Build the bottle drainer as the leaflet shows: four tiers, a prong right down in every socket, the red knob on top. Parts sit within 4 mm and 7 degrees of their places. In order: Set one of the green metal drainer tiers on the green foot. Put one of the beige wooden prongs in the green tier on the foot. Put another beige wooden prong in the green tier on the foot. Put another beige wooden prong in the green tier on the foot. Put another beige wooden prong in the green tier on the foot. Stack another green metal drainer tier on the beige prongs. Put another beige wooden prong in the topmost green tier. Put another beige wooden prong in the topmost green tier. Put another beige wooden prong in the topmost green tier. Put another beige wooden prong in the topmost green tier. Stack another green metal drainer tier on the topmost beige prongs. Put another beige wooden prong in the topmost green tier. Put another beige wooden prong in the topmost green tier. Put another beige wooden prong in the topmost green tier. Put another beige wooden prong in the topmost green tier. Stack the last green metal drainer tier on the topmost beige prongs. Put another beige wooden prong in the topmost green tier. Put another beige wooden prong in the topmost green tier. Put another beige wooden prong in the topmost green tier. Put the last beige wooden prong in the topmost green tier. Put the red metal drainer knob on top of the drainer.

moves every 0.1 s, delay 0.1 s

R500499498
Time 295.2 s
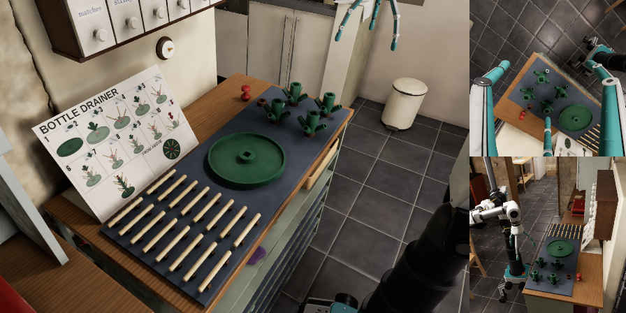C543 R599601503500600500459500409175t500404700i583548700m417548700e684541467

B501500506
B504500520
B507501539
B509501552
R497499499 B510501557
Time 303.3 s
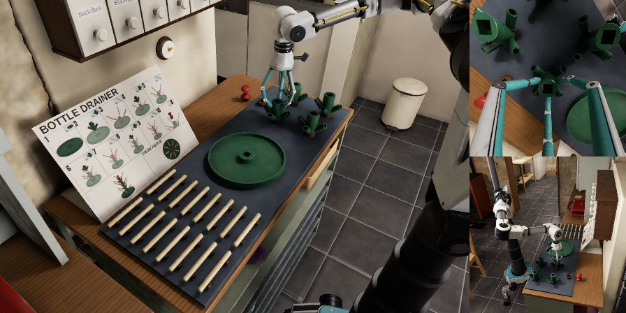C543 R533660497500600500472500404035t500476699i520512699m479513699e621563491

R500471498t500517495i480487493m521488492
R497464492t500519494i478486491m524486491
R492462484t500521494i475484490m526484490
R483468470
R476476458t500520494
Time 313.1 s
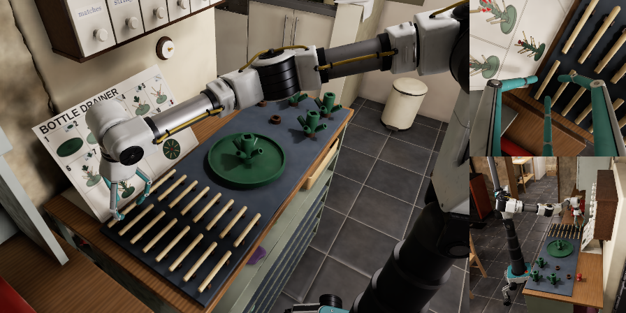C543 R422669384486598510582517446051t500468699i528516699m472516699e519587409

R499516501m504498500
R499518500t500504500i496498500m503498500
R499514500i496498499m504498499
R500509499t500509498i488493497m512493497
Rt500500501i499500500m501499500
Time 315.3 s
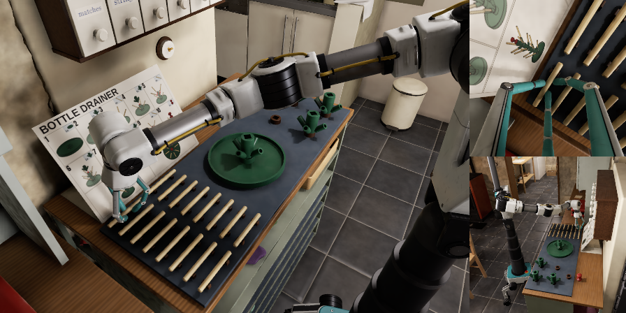C543 R421676384486598510582517446019t500488700i516510699m485510700e519590405

Rm500496500
Rt500508497i498494500m500495499
Rt500508497i498493499m500494499
hold
R502498499
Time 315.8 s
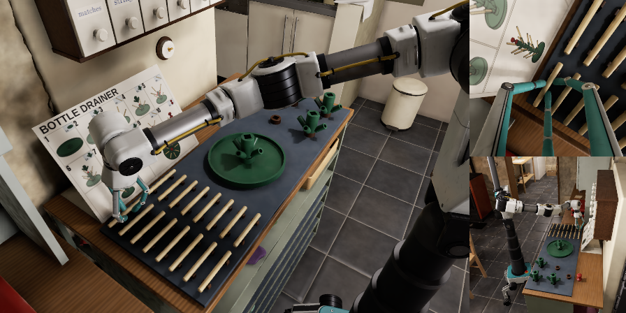C543 R421676384486598510582517446018t500489700i515509701m484510700e519590405

R502492499
R503484500
R509474505502500499500
R518467512504500498500e503488534
R530462522506500496500
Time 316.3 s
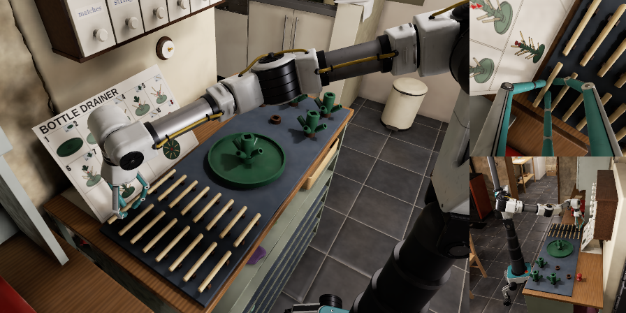C543 R423671385486598511582518446018t500489700i515509701m484509700e519589408

R541460530509500495500
R551461537510500493500
R556462541512500492500
R560464544512500492500
R561466546512500492500e521485551
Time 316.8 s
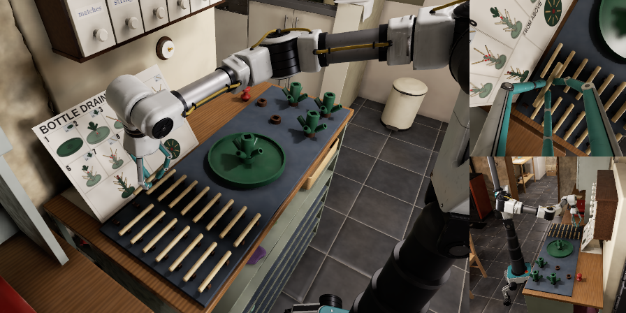C543 R441656400493597524584519448018t500489700i515509701m484509700e523584430

R562469546511500492500e521469552
R562471547511500492500e522453551
R564474547511500492500e523440548
R565476548511500492500e525438543
R566480549510501492500e529442539
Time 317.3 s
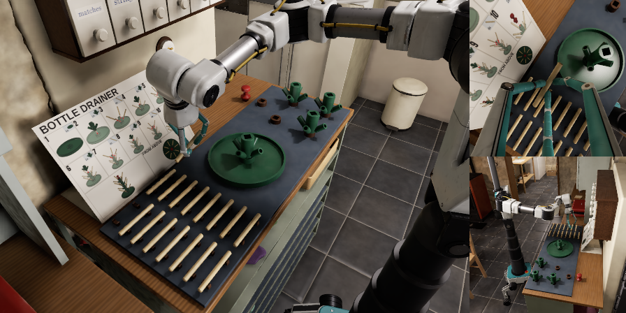C543 R466644421501592539586520452018t500489700i515509701m484509700e533571452

R566483549510501492500
R566488550511501492500
R566494549512500491500e533467528
R566502549512500491500e532475525
R564507548513500491500e531483523
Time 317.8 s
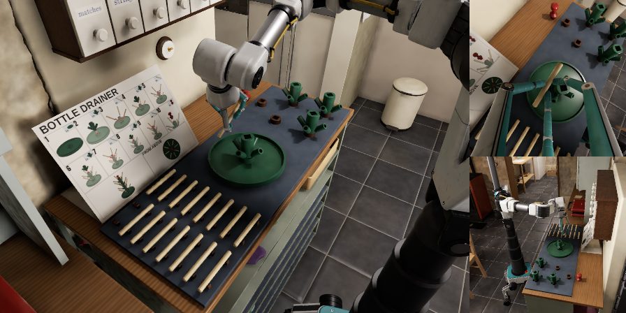C543 R493638443509585553588518455018t500489700i515509701m484509700e546554468

R561517544513501491500
R554523538513500491500
R541527527511500492500
R529527516509500494500
R515521506506500496500
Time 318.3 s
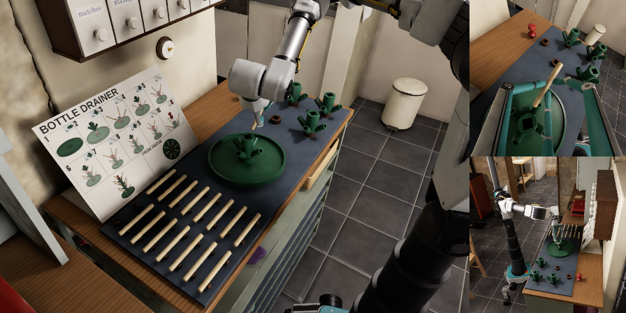C543 R516646461518573566590515458018t500489700i515509701m484509700e556553475

R507515499504500498500
R501508496
hold
hold
hold
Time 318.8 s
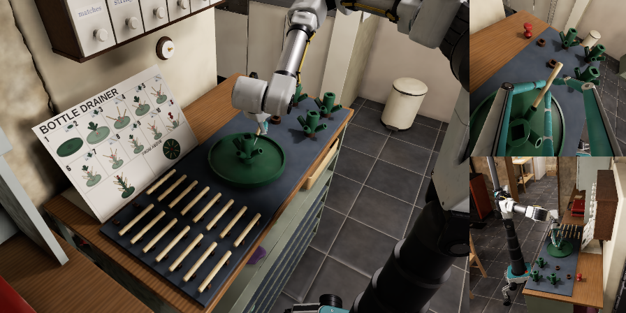C543 R518651461520569569590515459018t500489700i515509701m484509700e554557474

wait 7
R500499497500501501500
R500500496501501501500
R499501495501501501500
R499503494
R498504493
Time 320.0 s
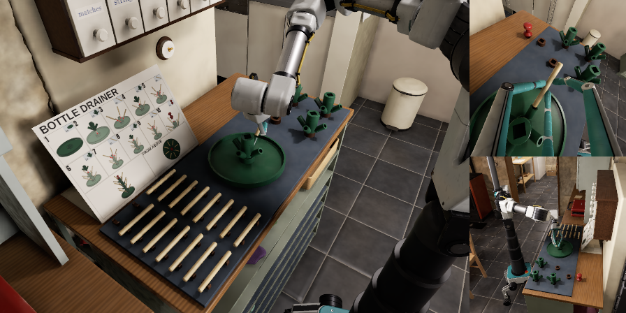C543 R518651461520569570589516458018t500489700i515509701m484509700e553557474

R497506492
R496508492
R495509491
R495508491
R495507491500499500500
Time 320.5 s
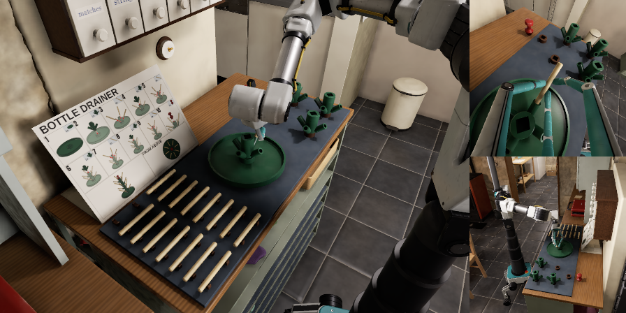C543 R516655458520569570589516458018t500489700i515509701m484509700e550559471

R496506493
R497505494
hold
R499501496
hold
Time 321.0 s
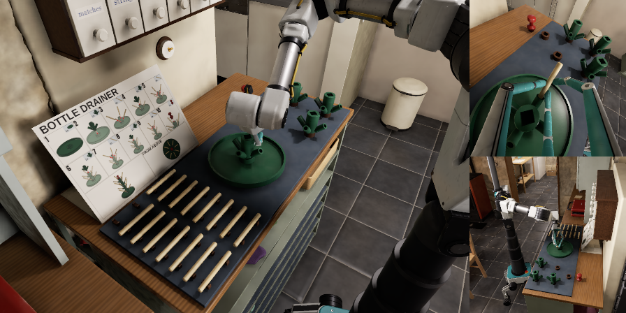C543 R514657456520569570590516459018t500489700i515509701m484509700e547561469

hold
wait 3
Rt500501500i500500499m500499500
R501498499t500501500i499500500m499500500
R501492498t500499500i501500500m499500500
R500484497499500501500t500499500i502500500m498500500e503489503
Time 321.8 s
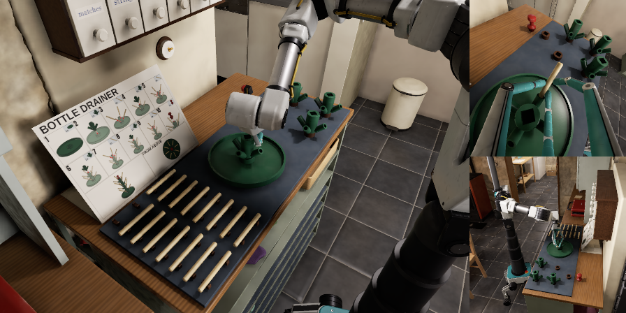C543 R514658455520569570590516459020t500488700i515510701m484510700e547562469

R493472492497501502500t500498500i503500500m497501500
R484464487493501503500t500497500i503501500m497501500
R467460480489502505500t500490500i506503500m493504500
R452462473484503506500t500489499i505503499
R439472468482503507500i503502499m497502500
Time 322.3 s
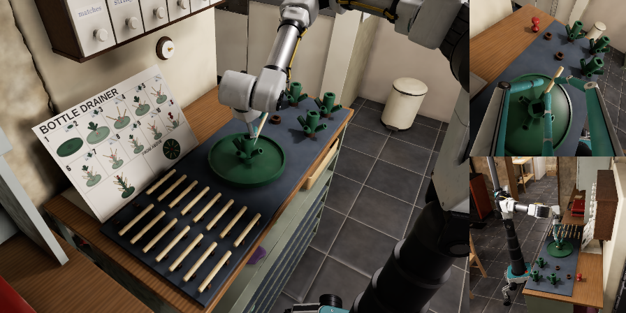C543 R508646451518575563589516456034t500480700i521512701m478513700e548555470

R431484464480503507500i500500499m501499500
R429500463481502507500e477504479
R429512463481502507500e474510475
R430522464482502507500
R431528465482502507500
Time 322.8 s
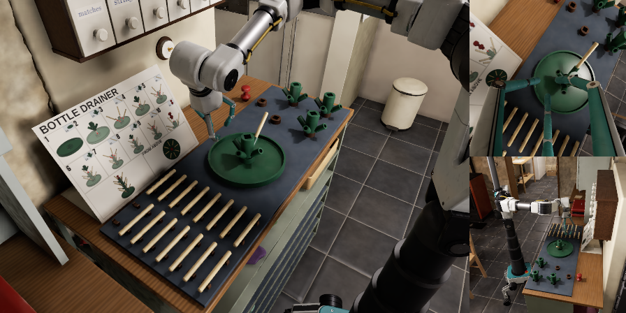C543 R479645435513591540585510449038t500474699i522513700m478513700e540553462

R432531466482501508500
R434532467481501508500
R438531469480500508500
R444530472481500508500e483527471
R457527479484500507500
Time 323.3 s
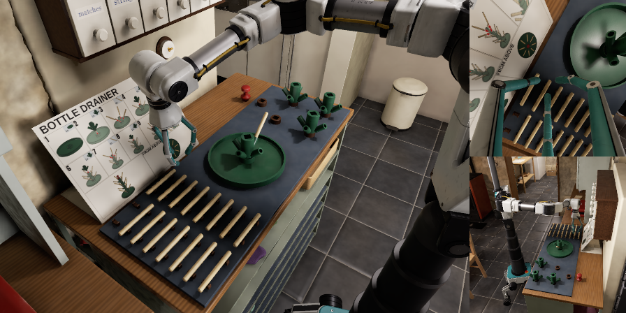C543 R451658419506599514584503445038t500474699i522513700m478513700e529563449

R470525485488500506500
R484519492493500504500
R493514496496500503500
R498508498
hold
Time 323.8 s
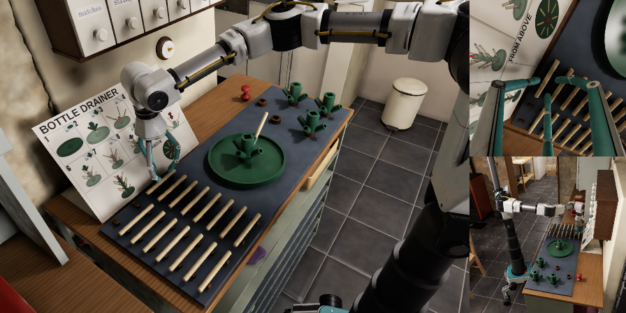C543 R440667414500600500583500445038t500474699i522513700m478513700e526571441

hold
hold
R502499499
hold
hold
hold
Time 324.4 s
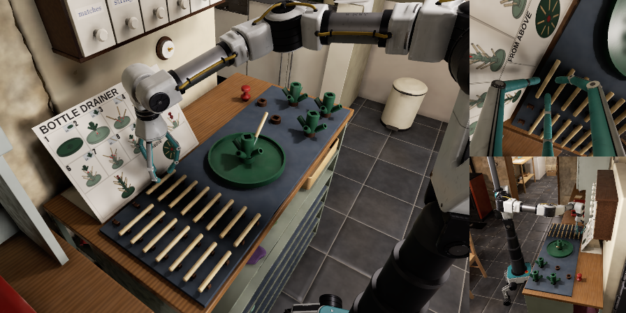C543 R440668414500600500583500445038t500474699i522513700m478513700e526572442

R501505499
R502511500501500499500
R502518500
R502520499
R501516499
R501510498
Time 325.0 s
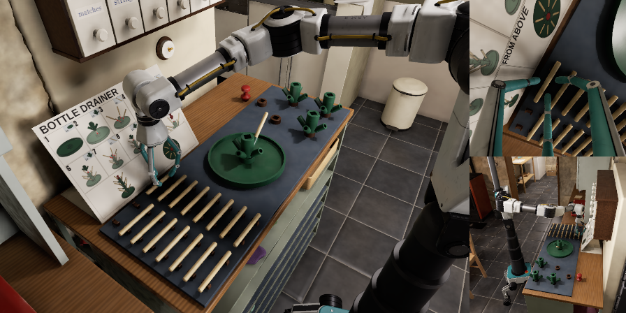C543 R441673414501600500583500445038t500474699i522513700m478513700e526575440

R501504499
hold
hold
hold
Rt500506501i493496500m507496500
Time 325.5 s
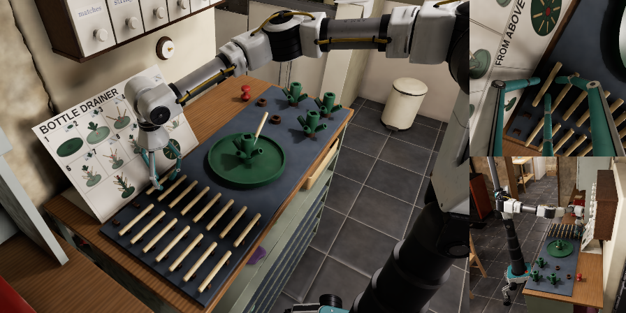C543 R441676414500600500583500445038t500474699i522513700m478513700e526577439

Rt500505502
Rt500506501
Rt500508500
Rt500509499
hold
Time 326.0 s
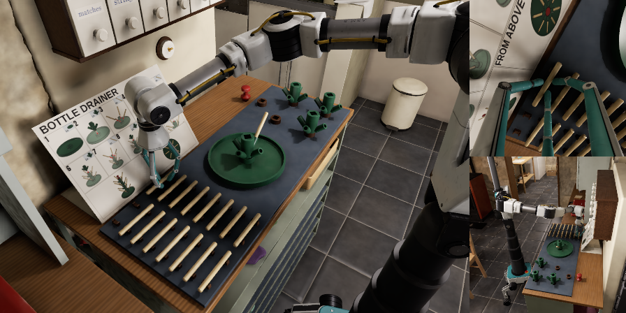C543 R441676414500600500583500445021t500485700i515509700m484509700e526577439

Rt500505499
Rt500506498i500499500m500499499
Rt500507497i500498499m500498498
Rt500507497i500497499m501496498
Rt500507497i500495499m501495498
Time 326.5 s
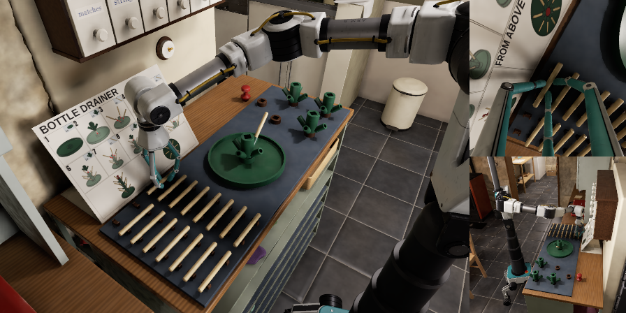C543 R441676414500600500583500445019t500489699i515510699m484510699e526577439

Ri499494500m501493500
Ri499493500m501492501
hold
R501495499
R501489499
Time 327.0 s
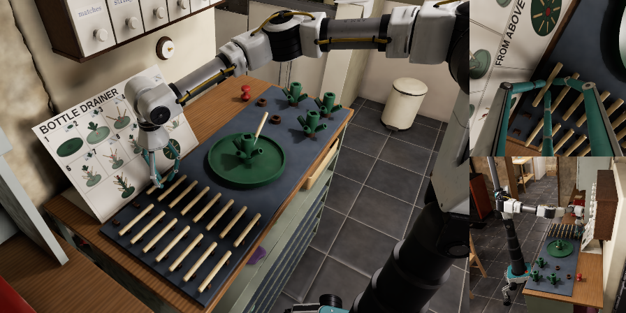C543 R441676414500600500583500445018t500488699i515509700m484508701e526577439

R503480501502496500500
R508473505504491499500e501482508
R514470510508483498500
R521471517512476498500
R527473522515470498500
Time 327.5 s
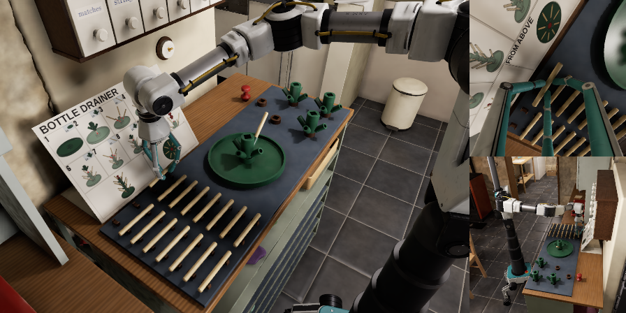C543 R443668417501600506589502455018t500488699i515509700m484508701e526571442

R532476527518466499500
R536478530519464501500
R540480533519464502500e532477542
R542480535518464504500
R544480537517464505500
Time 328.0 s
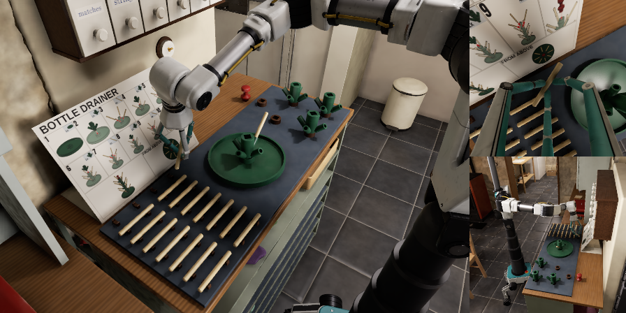C543 R456658431491595530600509504018t500488699i515509700m484508701e535562456

R544482537517463507500
R544483537516463509500
R543485535515462510500
R541486533513462512500
R538489530512463513500
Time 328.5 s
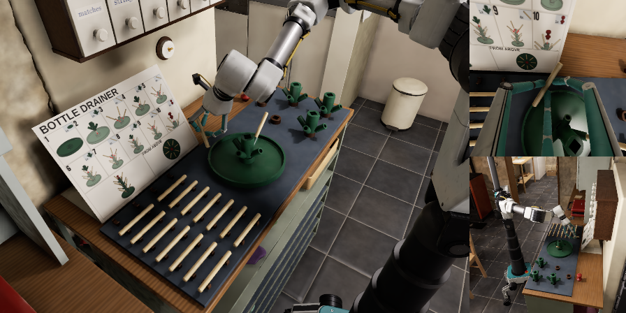C543 R471651447461584538582513556018t500488699i515509700m484508701e558557477

R535493525510465513500
R531498518508470512500
R526502511506476510500e573517515
R520505504504483507500e552514508
R515507499503490504500
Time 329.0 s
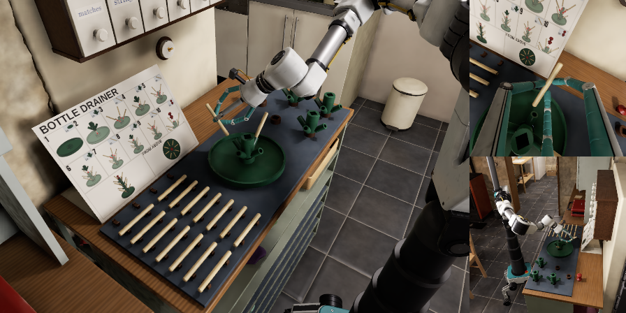C543 R482649456434571524548515587018t500488699i515509700m484508701e592562491

R509505497
hold
hold
hold
hold
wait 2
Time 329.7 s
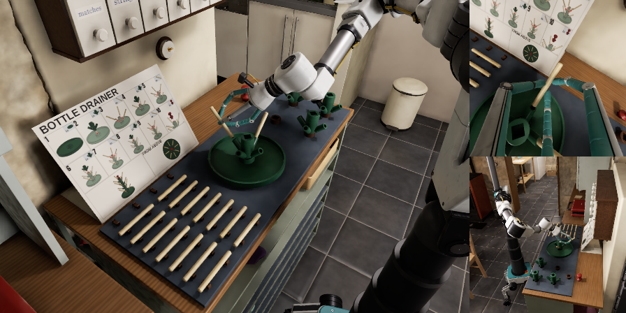C543 R485650455431569521542515590018t500488699i515509700m484508701e600564491

hold
R502499498500500501500
R504500498501500501500
R505502497
R506504496
R506505495
R507507494
